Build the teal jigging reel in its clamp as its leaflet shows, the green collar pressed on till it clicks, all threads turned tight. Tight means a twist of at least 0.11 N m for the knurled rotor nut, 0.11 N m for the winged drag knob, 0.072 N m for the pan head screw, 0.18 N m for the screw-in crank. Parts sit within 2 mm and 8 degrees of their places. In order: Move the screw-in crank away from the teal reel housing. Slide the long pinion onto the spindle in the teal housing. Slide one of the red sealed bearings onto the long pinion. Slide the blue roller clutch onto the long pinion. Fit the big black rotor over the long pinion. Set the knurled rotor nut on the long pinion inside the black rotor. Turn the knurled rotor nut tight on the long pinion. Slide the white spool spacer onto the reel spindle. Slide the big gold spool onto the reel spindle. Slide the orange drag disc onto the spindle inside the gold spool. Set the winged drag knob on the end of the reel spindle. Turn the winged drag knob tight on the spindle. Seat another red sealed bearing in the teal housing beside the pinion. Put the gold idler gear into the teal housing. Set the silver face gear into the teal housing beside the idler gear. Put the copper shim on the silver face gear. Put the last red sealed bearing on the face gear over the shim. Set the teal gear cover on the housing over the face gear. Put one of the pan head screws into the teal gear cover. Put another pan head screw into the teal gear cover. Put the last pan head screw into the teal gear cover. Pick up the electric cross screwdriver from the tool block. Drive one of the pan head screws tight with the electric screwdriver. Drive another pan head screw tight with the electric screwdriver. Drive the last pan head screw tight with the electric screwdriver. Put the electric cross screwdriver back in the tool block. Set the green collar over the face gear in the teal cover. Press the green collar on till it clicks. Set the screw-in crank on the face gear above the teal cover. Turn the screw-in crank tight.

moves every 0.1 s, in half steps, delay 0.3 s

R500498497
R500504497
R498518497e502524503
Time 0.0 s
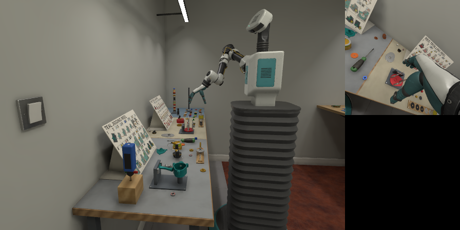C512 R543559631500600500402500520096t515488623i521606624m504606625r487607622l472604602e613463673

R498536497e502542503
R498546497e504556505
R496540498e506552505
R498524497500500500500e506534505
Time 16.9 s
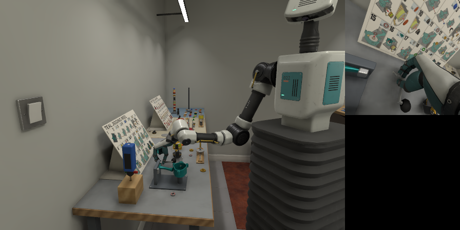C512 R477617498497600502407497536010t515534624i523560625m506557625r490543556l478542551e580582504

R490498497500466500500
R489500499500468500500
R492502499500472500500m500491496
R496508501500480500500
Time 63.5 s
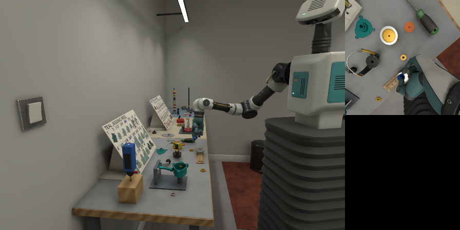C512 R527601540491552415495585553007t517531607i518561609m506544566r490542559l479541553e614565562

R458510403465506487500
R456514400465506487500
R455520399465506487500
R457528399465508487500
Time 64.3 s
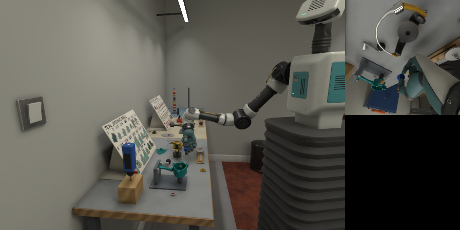C512 R510606501487506401514599505007t517531607i518561609m506544566r490541559l479541553e593570533

Rt500501499i500496498
Rm500500501r500500501l500499501
Ri501496498
Rm500500502
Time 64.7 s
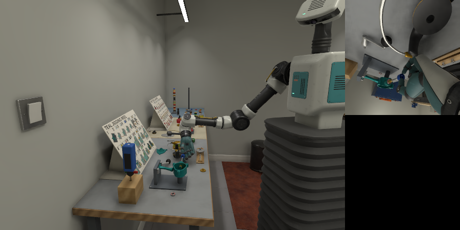C512 R507609494485499401517598497007t517531607i518561608m506544565r490542558l478541552e591570530

hold
R504496499
hold
hold
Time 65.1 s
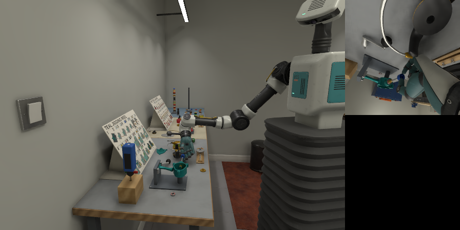C512 R507608494486500401517598497007t517531607i518561608m506544566r490542559l478540553e591570530

R503496500
hold
hold
R500498477498498501500
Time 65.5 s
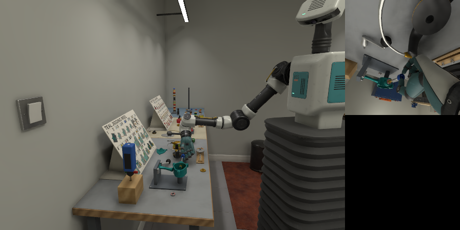C512 R507608494486500401517598497007t517531607i518561608m506544567r490542559l478540553e591570530

R496498455496494501500
R492498438
R491498439
R494496446
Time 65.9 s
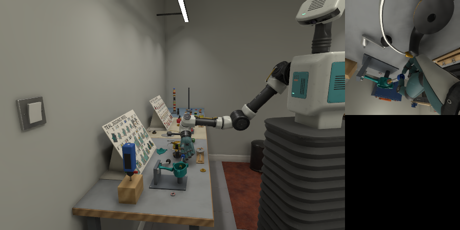C512 R507609491487498401517598496007t517531607i518561608m506544567r490542559l478540553e590570528

R497496460
R499496473
R499496483t500502498l501500501
Rt500503498i500495498l501500500
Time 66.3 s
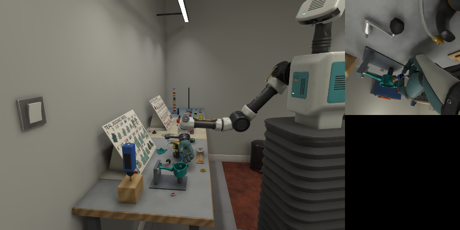C512 R505609480488498401517598496007t517531607i518561608m506544567r490542559l478540553e588570521

Rt500502498i500496498
Ri501495498
Rt500503498m500500499
Ri501494497m500500498r500500499l500501499
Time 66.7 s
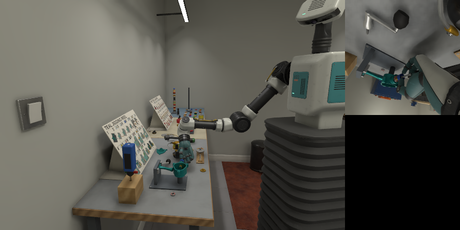C512 R505609479488498401517598496007t517531607i518561608m506544567r490542559l479540553e588570519

R501496492r500500498
R500496480m500500498l500501499
R498496471
R499496473
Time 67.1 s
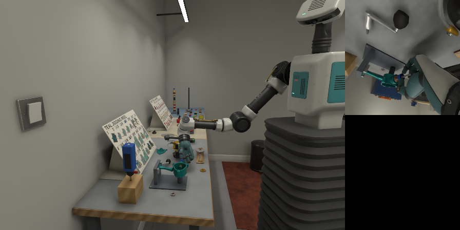C512 R505609478488498401517598496007t517531607i518561608m506544565r490542558l478541553e588570519

R499496478i501495497
R499496486t500502499i501495498
R500496490i501496498m500500502r500500501l501499501
Rt500502498
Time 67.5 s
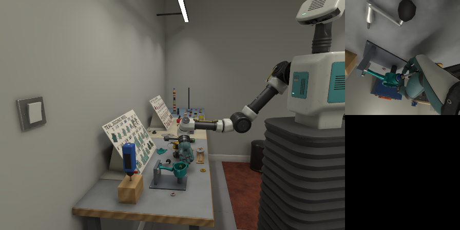C512 R504609474488498401517598496007t517531607i518561608m506544564r490542557l478542552e587570516

Rt500503498i501495498
Ri501494497m500500499
Rr500500499l500501499
R502498496
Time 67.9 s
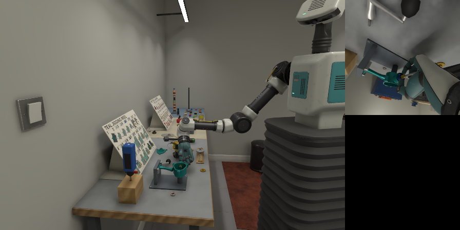C512 R504609472488498401517598496007t517531607i518561608m506544565r490542558l479541553e587570515

R501498492r500501499
R500496487
R501496489
hold
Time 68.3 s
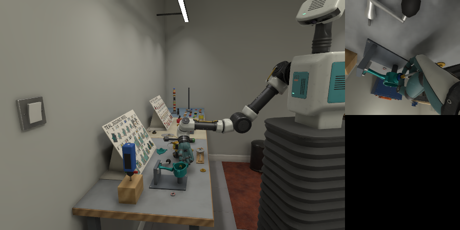C512 R504609472488498401517598496007t517531607i518561608m506544564r490542557l478542552e587570515

Rt500504497m500501499r500500499l500500499
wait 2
Rt500502499i500497499
Rt500500501i500499500m500499500r500500501l500500501
Rt500498500i500502500
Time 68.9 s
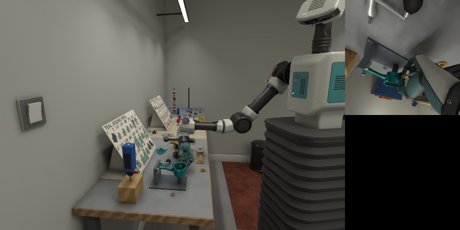C512 R504609471488498401517598496007t517531607i518561608m506545563r490543556l478542551e587570514

Rt500496500i500504500
hold
Rt500499500
R503496518
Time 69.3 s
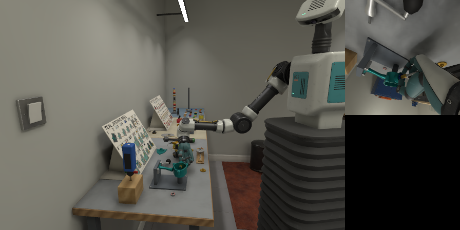C512 R504609471488498401517598496008t517530607i518562608m506544563r490543557l478542552e587570514

R508496547m500501501
R513498576
R516498586
R514484580
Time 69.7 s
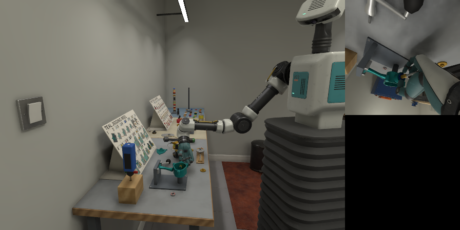C512 R504608473488498401517598495012t517528607i518565608m506544563r490543557l478542552e588570517

R513462566i500501500m500499503r500500502l500500501
R509446548m500498506r500498504l501497503
R506446528t500501500m500499507r500500504l501499503
R504458512m500500506r500499505
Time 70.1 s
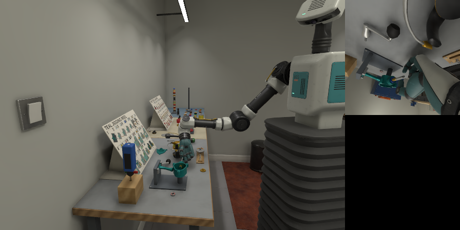C512 R507607489488498401517598496012t517528607i518565608m506545564r490543557l478542552e590570528

Rt500501499r500499505l500500502
R503492500m500500502
Rl500500502
Rm500500501
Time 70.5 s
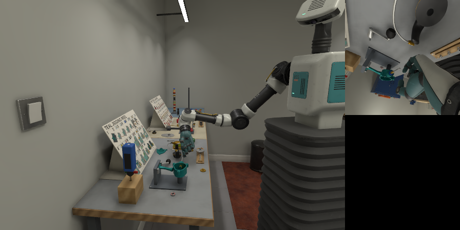C512 R507598494488498401517598496011t517529607i518566608m506544572r490541563l478540555e591569532

Rl501500501
Rt500497505i499504506m500500505
Rt501487514i500516515m499503522l500499501
Rt501474517i501530516m499525542
Rt499466511i504533508m500549542l500500501
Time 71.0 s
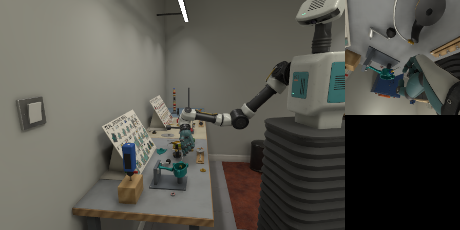C512 R507598495488498401517598496011t517529606i518566608m506544574r490541566l479540558e591569533

Rt499473503i506518501m501556525l501500501
Rt497486499i505508499m501534507
Rt498495498i503503499m501517500
hold
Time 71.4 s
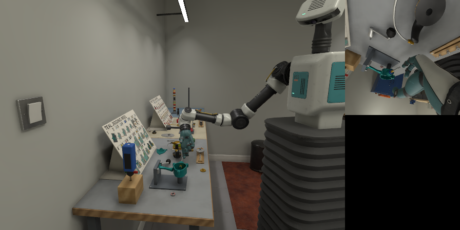C512 R507598495488498401517598496079t517497625i520601625m505579623r490541566l478539559e591569533

Rt499501500i500499500m500499500
R503494500506496508500t500518501i500484501m500488500
R504492505515490519500m500488500
R505490506521486527500t500514501i500487500m500488500
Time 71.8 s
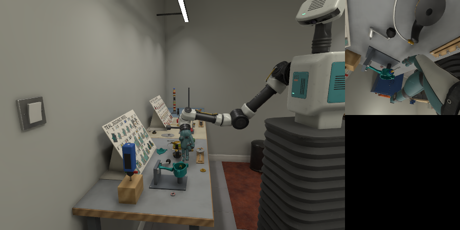C512 R507598495488498401517598496096t515488623i524605624m506605625r490541566l479539559e591569533

R504488505523484530500t500506500m500495500
R501486504523484530500i500496500m500495500
R499486506523484530500t500503500i500499500m500499500
R498486507525482529500t500507500i500497500m500497500r500500499l500500499
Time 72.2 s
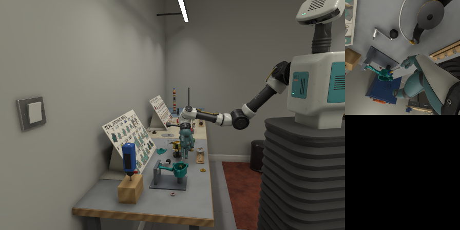C512 R508598496495506400504600506068t515506624i524588625m506591625r490541566l479539559e592570532

R497486510525482529500t500499500i500499500m500497500r500499500l500500501
R497484512523482530500t500498500l500500501
R498486514522482529500r500500501
R497486515522482529500
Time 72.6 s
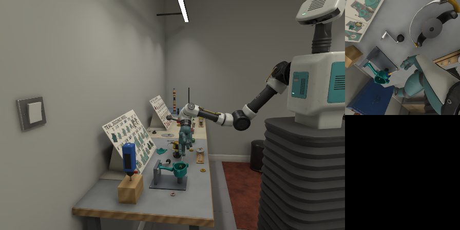C512 R508596498504523403483596522059t515512624i524585625m506587625r490540565l479539559e592571530

R496486518524482527500t500499500
R497488520524482527500
R497490522525480526500
R498492524525480526500
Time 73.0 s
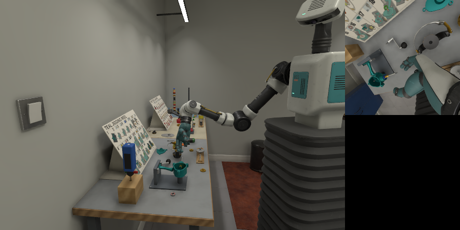C512 R507595501509538408461586532061t515509624i524585625m506586625r490540566l479539560e593571530

R497492525525478526500
R497494525524478524500
R497494525526478523500
R500496526526478523500
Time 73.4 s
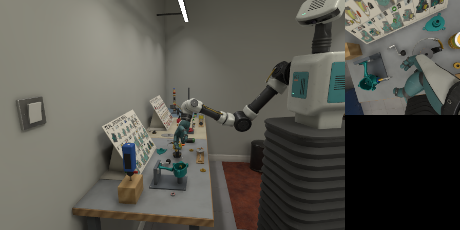C512 R506594506513555418442571539062t515508624i524585625m506586625r490540566l479539560e594572529

R500498526527478522500
R500500526527478522500
R500502523529478521500
R501502522529480521500
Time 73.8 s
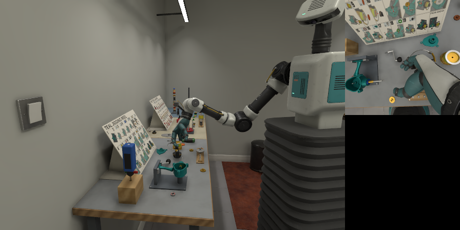C512 R505594512514571431425554539062t515508624i524585625m506586625r490540566l479539560e595573530

R502502519529480521500
R502504519529480521500
R502504519529478518500
R503504518531478517500
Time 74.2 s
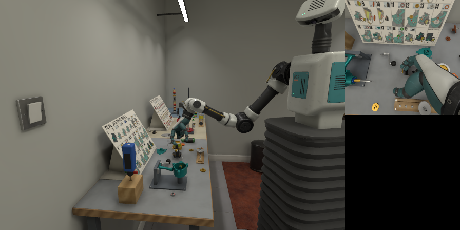C512 R505596518512584448413535536062t515508624i524585625m506586625r490540566l479539560e597574529

R504504515532480518500
R504504512530480520500
R504504512530480520500
R507504512531480517500
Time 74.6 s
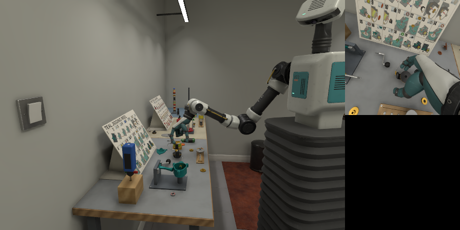C512 R505598523507594468405517528062t515508624i524585625m506586625r490540566l479539560e601577527

R506504511531480517500
R507504510532482518500
R507506510532482518500
R508504507533482517500
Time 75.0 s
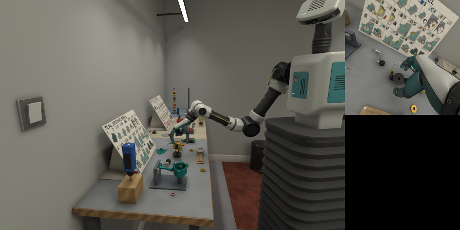C512 R505599526498599488401500516062t515508624i524585625m506586625r490540566l479539560e606580525

R508504507533480517500
R506502505525486513500
hold
hold
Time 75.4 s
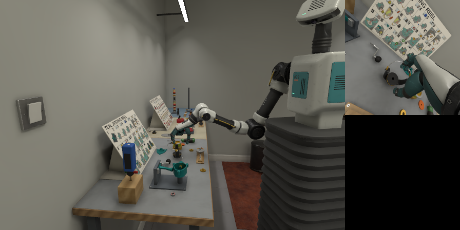C512 R506601529486599509401486502062t515508624i524585625m506586625r490540566l479539560e612583522

hold
R493520490499498498500
R485540484
R483552488
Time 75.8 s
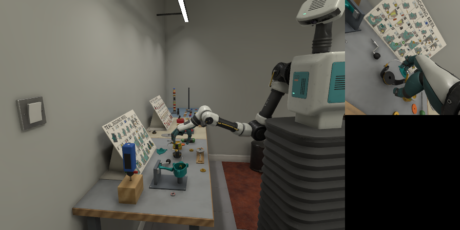C512 R506601530481597517402482496062t515508624i524585625m506586625r490540566l479539560e614583521

R487550500
R490548507
R490544507
R491536505
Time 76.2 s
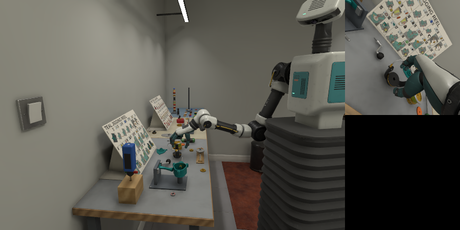C512 R503609528482597516402482495062t515508624i524585625m506586625r490540566l479539560e613583519

R491524502
R493514500
R497506500
hold
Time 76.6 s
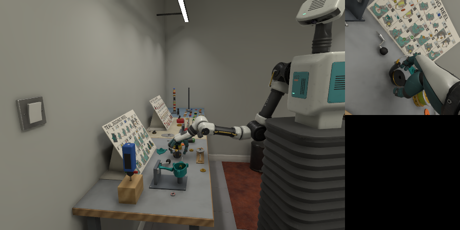C512 R501618530482597516402482495062t515508624i524585625m506585625r490540566l479539560e612583519

hold
hold
Rt500505500i500494500m500495500
hold
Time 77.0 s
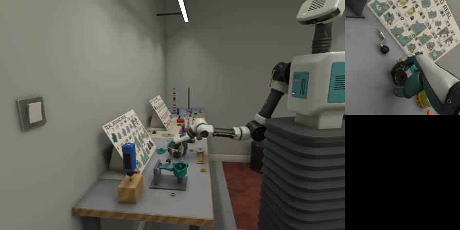C512 R500620530482597516402482495062t515508624i524585625m506585625r490540566l479539560e612583519

R502496499500498500500t500505500i500495500m500495500
Rt500504500i500495500m500495500
Rt500504500i500495500m500495500
Rt500504500i500495500m500495500
Ri500499500m500499500r500500499
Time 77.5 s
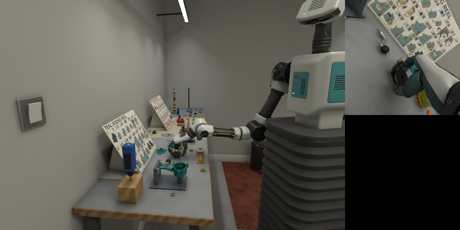C512 R500620530482597516402482494051t515513624i524579625m506580625r490540566l479539560e612583519

Rt501512498i499496499m500496498r500500497l500500498
Rt501520497i499493499m500492498
Rt501520497i499491499m500491498r500500497l501500497
Rt501521496i499489498m500489497r500500497
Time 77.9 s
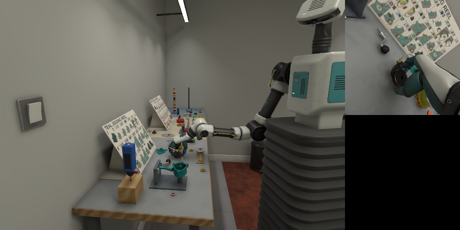C512 R500620530482597516402482494047t515514625i524576625m506577626r490540566l479539560e612583519

Rr500500497l501501497
Ri499489498r500500497
Rr500500497l500500498
Rr500501497l500500498
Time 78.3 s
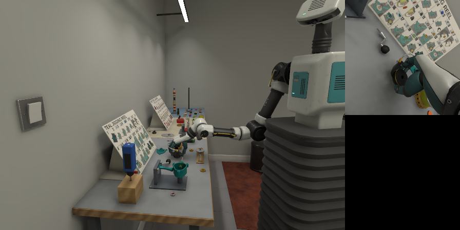C512 R500620530482597516402482494045t515517624i524576625m506577625r490540562l479539556e612583519

hold
R502484499r499501498l500501498
R502460499
R500440497496504498500
R500434497488508494500r500501499l500501499
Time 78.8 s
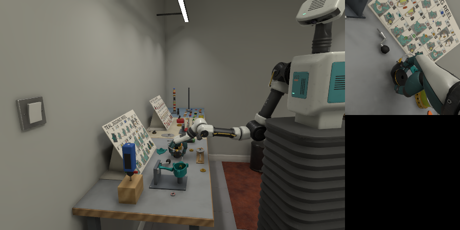C512 R500620530482597516402482494045t515517624i524575625m506577625r490541558l479540553e612583519

R499446498480514490500
R499464498475518487500
R499478496472522484500t502521496r500502499
R501486494471522482500
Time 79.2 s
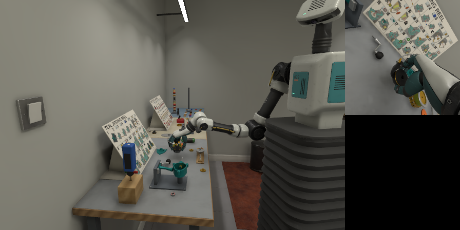C512 R500609530486598510401485500045t515517624i524575625m506577625r490542556l478542551e609582521

R502490493471522482500
R504494492471522482500
R505496491471522482500
R505494491471522482500
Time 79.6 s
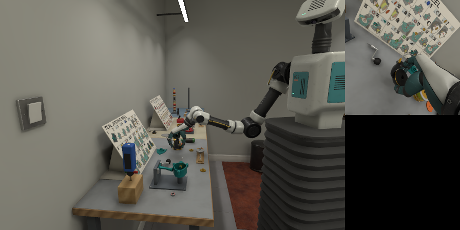C512 R500606529497600491401499517045t515516624i524575625m506577625r490543556l478542551e603579524

R505496491473522481500
R506496488473522481500
R506496485474522480500
R508496484474524480500
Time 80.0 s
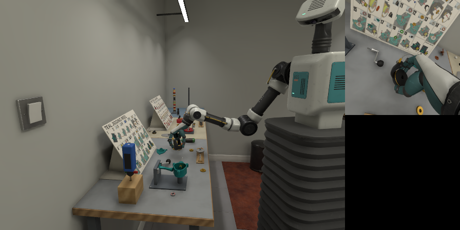C512 R501606526507596471406516530045t515516624i524575625m506577625r490543556l478542551e599576526

R507494482474524480500
R508496481476524478500
R507496480476522478500
R507494477474522477500
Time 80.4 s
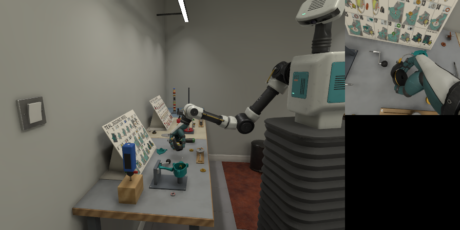C512 R503606523514587453415535540045t515517624i524575625m506577625r490543556l478542551e596574527

R507496477474522477500
R506494475477524477500
R507496477479524476500
R508494474478522474500
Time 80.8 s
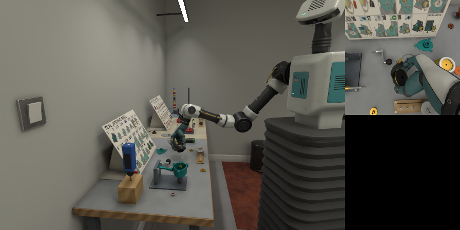C512 R504605518518575436429555544045t515517624i524575625m506577625r490543556l478542551e593571528

R506494472476522476500
R506494472476522476500
R508496474478522474500
R506498475478522474500
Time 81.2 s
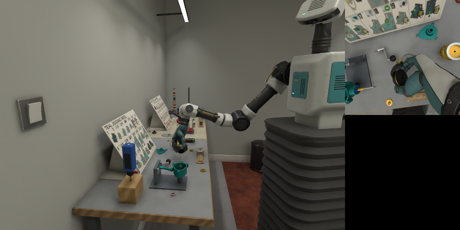C512 R505604512518561422447572544045t515517624i524575625m506577625r490543556l478542551e590570528

R506500475478522474500
R506504472478520474500
R506506472478520474500
R509512473478520474500
